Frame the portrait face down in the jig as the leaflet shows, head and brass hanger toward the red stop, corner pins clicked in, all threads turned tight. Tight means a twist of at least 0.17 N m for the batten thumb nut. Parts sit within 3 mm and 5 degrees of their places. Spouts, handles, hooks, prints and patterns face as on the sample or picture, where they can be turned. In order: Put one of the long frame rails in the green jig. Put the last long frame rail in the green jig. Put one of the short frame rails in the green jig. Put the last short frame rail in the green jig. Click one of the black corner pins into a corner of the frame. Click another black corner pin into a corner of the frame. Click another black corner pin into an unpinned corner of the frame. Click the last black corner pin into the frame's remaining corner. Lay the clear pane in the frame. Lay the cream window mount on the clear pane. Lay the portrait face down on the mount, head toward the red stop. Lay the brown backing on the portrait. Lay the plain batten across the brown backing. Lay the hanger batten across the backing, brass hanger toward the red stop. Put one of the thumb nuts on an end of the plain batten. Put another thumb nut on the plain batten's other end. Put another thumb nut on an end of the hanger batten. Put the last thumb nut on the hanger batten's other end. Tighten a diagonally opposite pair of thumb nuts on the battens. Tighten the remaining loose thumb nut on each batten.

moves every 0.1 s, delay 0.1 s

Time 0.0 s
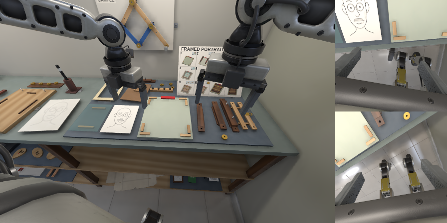C544 R538557310500600500593500463110e595512267 L468571331500600500593500463110e408495298 E521544

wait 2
L498499501
L494498502501499501500
L490497503502499502500e498496494
L486496504502499503500e498493492
L483494506502498503500e496493491
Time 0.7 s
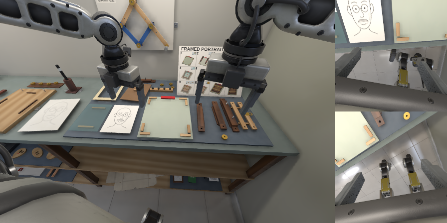C544 R538557310500600500593500463110e595512267 L465570332498600502593502464110e407494296 E521544

L479493507503497504500e494493489
L475492506504497504500e493493486
L471491505504496505500e492492483
L468490505504495505500e492492481
L465490505503495505500e491492480
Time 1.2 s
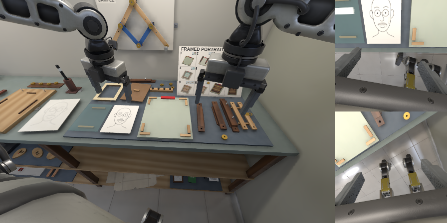C544 R538557310500600500593500463110e595512267 L452566335491599507595511470110e403490290 E521544

L463489503503495505500e490493478
L461489501503494505500e489495476
L459489498503493504500e488497474
L458490495503493503500e488498473
L459492493502493503500
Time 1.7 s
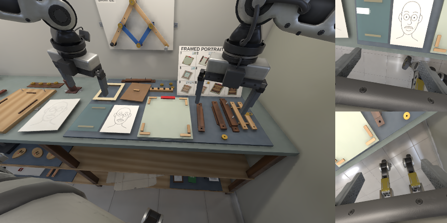C544 R538557310500600500593500463110e595512267 L432560335482598512596520482110e397488277 E521544

L459495490501492502500
L460497488501492501500
L463499485501493501500e488508472
L465502483500493500500e488511473
L468506482499494498500e487515475
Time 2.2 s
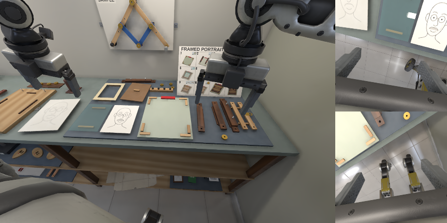C544 R538557310500600500593500463110e595512267 L411558329479597511598522495110e390490262 E521544

L472509482498494497500e488516477
L476512482498495497500e489518479
L480514482498495497500e490519480
L484515483498496496500e491520482
L487516484498497495500e492520484
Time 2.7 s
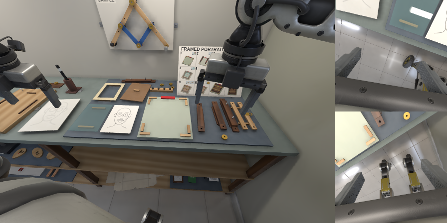C544 R538557310500600500593500463110e595512267 L397564320484599507599515504110e383499249 E521544

L491516485498498495500e493520486
L494516486498499496500e494520488
L496516488498500496500e495519491
L498515490498500495500e496518493
L500514492498500496500e496517494
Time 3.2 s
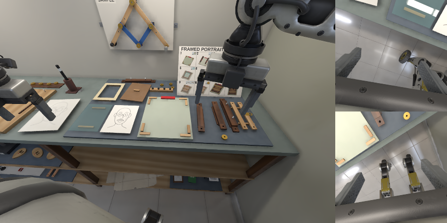C544 R538557310500600500593500463110e595512267 L394573312493600503600506506110e380510242 E521544

L501512493498500496500e497515496
L501510495e498510497
L501508496499500498500e499507498
L501506497499500498500e499506498
L501503498e499506498
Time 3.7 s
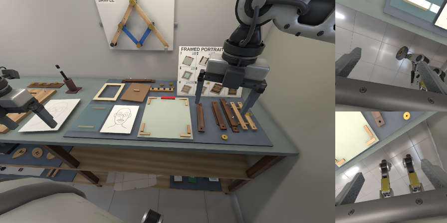C544 R538557310500600500593500463110e595512267 L394578309499600500600501506110e378517239 E521544

Le500501500
hold
L500500500
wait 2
B500500504
B500500513
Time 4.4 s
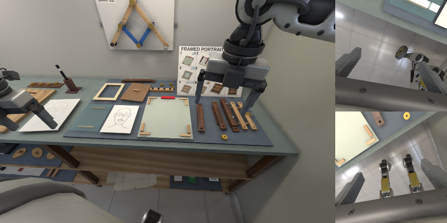C544 R538557310500600500593500463110e595512267 L394579309500600500600500506110e378518239 E521544

B500500524
R499500500 B500500534
L499500500 B500500544
L499500499 B500500553
B500500561
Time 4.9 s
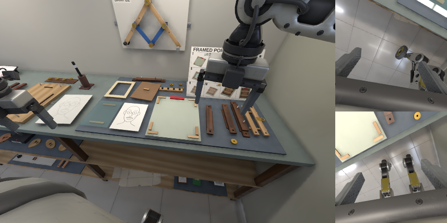C544 R538557310500600500593500463110e595512267 L394579309500600500600500506110e378518239 E521544

R499500500 B500500568
B500500574
B500500578
B500500580
B500500581
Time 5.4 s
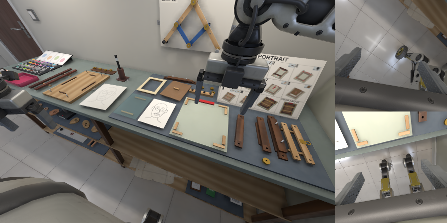C544 R537557310500600500593500463110e595512267 L394579309500600500600500506110e378518239 E521544

L499500500 B500500581
B500500579
B500500575
B500500571
L501500500 B500500565
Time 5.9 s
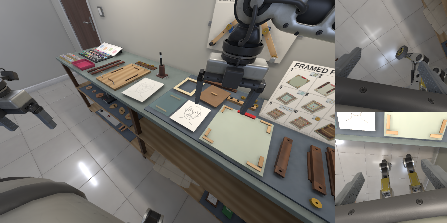C544 R537557310500600500593500463110e595512267 L394579309500600500600500506110e378518239 E521544

B500500558
B500500549
R501500500 B500500539
B500500529
L501500501 B500500519
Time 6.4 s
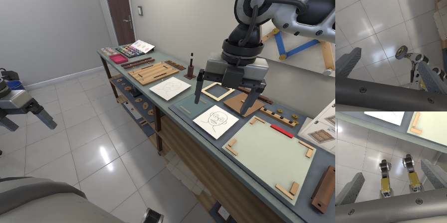C544 R537557310500600500593500463110e595512267 L394579309500600500600500506110e378518239 E521544

B501500509
R501500500 L501500501 B508500502
B522500499
B538500499
B548500500
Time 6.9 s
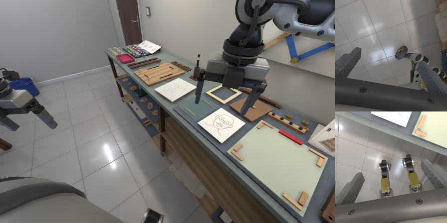C544 R538557310500600500593500463110e595512268 L394579309500600500600500506110e378518240 E521544

B550500500
B542500500
B528500500
B511500500
B501500496
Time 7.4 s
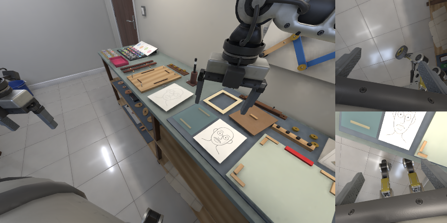C544 R538557310500600500593500463110e595512267 L394579309500600499600500506110e378518238 E521544

B498500488
B499500479
B500500471
R501500500 L501500501 B500500463
B500500455
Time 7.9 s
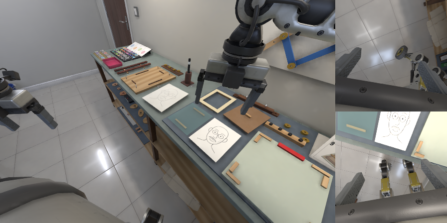C544 R538557310500600500593500463110e595512267 L394579309500600500600500506110e378518239 E521544

L501500501500501500500 B500500448
B500500442
B500500437
R501500499 B500500432
B500500427
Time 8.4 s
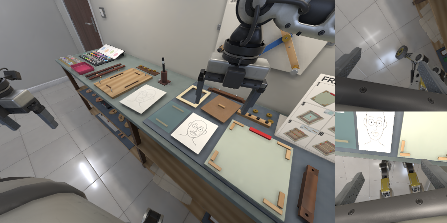C544 R538557310500600500593500463110e595512267 L395579310500600500600500505110e378518240 E521544

B500500422
B500500419
B500500418
B500500417
B500500416
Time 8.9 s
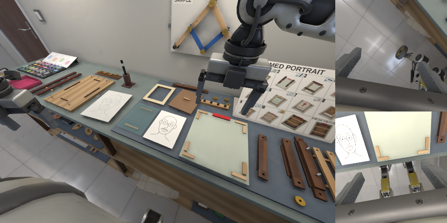C544 R538557310500600500593500463110e596512267 L394579310500600500600500505110e378518240 E521544

B500500415
B500500417
B500500419
B500500422
B500500426
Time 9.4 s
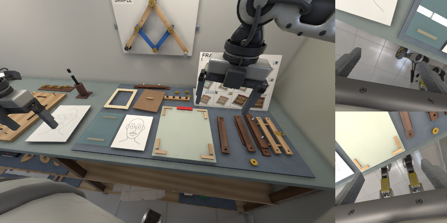C544 R538557310500600500593500463110e596512267 L394579309500600500600500505110e378518240 E521544

B500500430
B500500435
B500500441
B500500447
R499500500 B500500454
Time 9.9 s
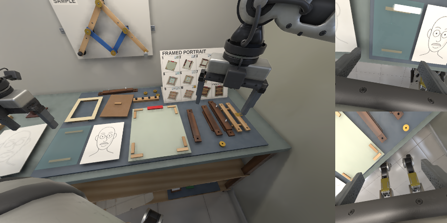C544 R538557310500600500593500463110e596512267 L394579309500600500600500505110e378518240 E521544

B500500461
L499500499 B500500469
B500500477
B500500486
R499500501 B500500494
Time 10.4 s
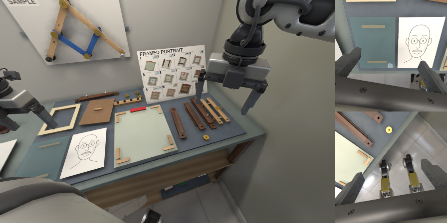C544 R538557310500600500593500463110e595512267 L394579309500600500600500505110e378518239 E521544

hold
hold
hold
hold
R506503497500501500500
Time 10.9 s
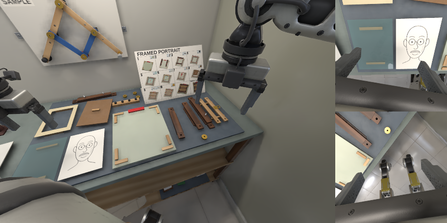C544 R538557310500600500593500463110e595512267 L394579309500600500600500505110e378518239 E521544

R514506493500502500500
R525510488500503500500
R533514483500504500500
R539517479500505500500
R543519477500506500500
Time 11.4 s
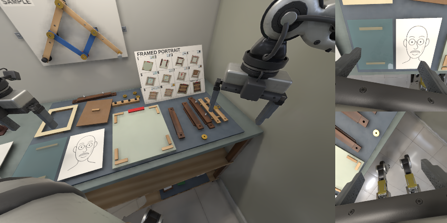C544 R549562304500600500591500458110e604515261 L394579309500600500600500505110e378518239 E521544

R545519476499506500500
R545519476499505500500
R545519477500505500500e526510457
R544519477500506500500
R542517479500506499500
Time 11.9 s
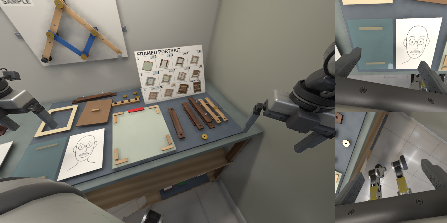C544 R573572291499600500586501449110e621522240 L394579309500600500600500505110e378518239 E521544

R537516481499505499500
R527512486499503500500
R518508491500502500500
R509504495
hold
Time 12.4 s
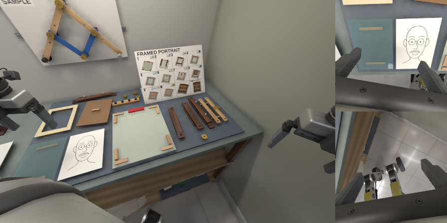C544 R588579283500600500582500443110e627526223 L394579309500600500600500505110e378518239 E521544

hold
hold
hold
L498502507501499500460
L496505517503498501460
L494509530505497502460
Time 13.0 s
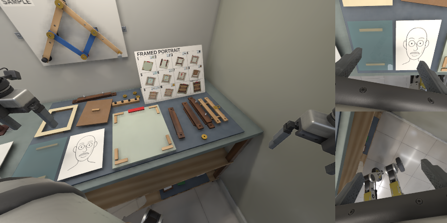C544 R588579283500600500582500443110e627527222 L394579311500600501600500506091e378518240 E521544

L491511540507496503460
L489514549509495503460
L488515553510495503485
L488515555510495502500
L488515555510495502500
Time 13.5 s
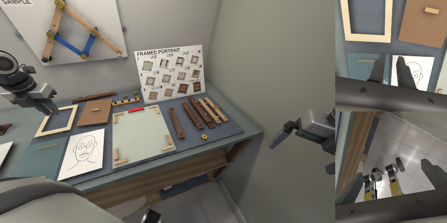C544 R588579283500600500582500443110e627526222 L389586335495599515599503514022e377521255 E521544

L488515555510494503500
L488514556511494503500
L488514556511495502500
L488514555511495502500
L488514555511495502500
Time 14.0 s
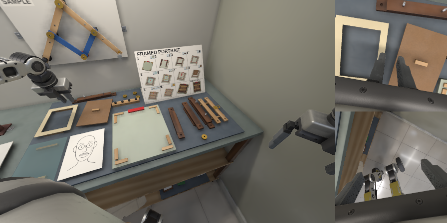C544 R588579283500600500582500443110e627526222 L383594364489594531597503525022e381529274 E521544

L488514555511495502500
L488513552510495501500
L490512545509496501500
L493513529506498501500
L496514515503499501500e512506514
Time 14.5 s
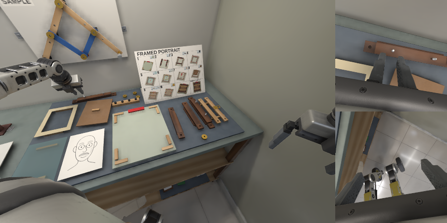C544 R588579283500600500582500443110e627526222 L377601390484588545595500533022e391539293 E521544

L497509505
hold
hold
L500500500
L500501501
L501505502501500500500
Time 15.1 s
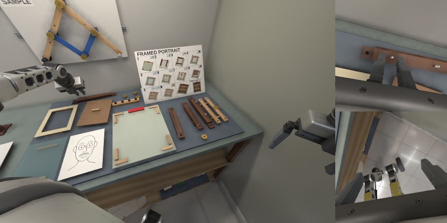C544 R588579283500600500582500443110e627527222 L376605392483587547594500533022e394540297 E521544

L502509503
L501512503
L500513504
L499512503
L499510503
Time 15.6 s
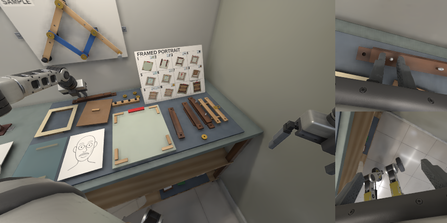C544 R588579283500600500582500443110e627527222 L377609394483586547594500533022e397543299 E521544

hold
L500502500
hold
hold
L500501500500500500478
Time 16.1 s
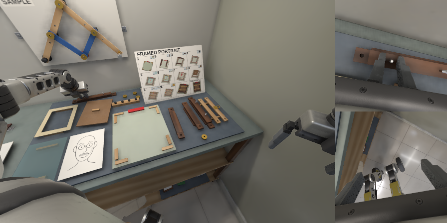C544 R588579283500600500582500443110e627527222 L377612395483586548594500533022e398544300 E521544

hold
L500501500
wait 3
L500494500
L502486499499501500500
L510478493498506500500
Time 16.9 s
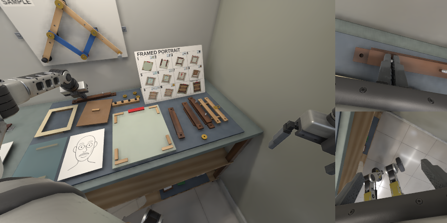C544 R588579283500600500582500443110e627527222 L377611395483586548594500533004e398544300 E521544

L521477485496513500500
L532482476494520500500
L541488470493526500500
L546493466493529499500
L547496465494530499500
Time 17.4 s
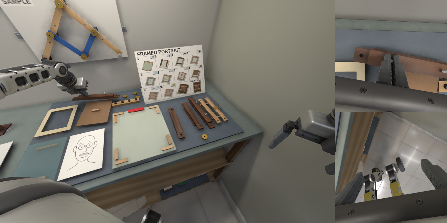C544 R588579283500600500582500443110e627527222 L389602385495590543600502506004e389537291 E521544

L547498465495531498500
L547499465496531497500
L547500465497531497500
L547499465499531496500
L547499465500531496500
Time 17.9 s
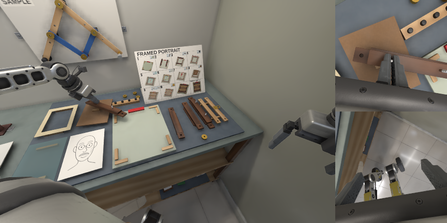C544 R588579283500600500582500443110e627527222 L414600367519593532588499453004e384533282 E521544

L546499464501531495500
L546499465502530494500
L546499466503529493500
L541502469504526493500
L533505474504522494500
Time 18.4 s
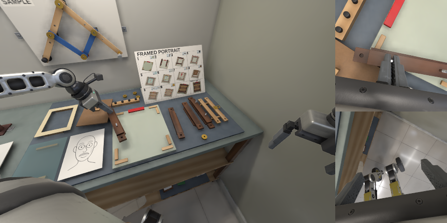C544 R588579283500600500582500443110e627527222 L438600348541589518549495413004e382530277 E521544

L519510484502513497500
L508513494
L501510500
hold
hold
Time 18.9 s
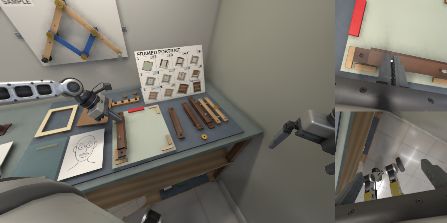C544 R588579283500600500582500443110e627527222 L447604341549586512530496405004e382531278 E521544

hold
L500501500
L500502500500500499500
L500504500
L499505501
L500505501501501500500
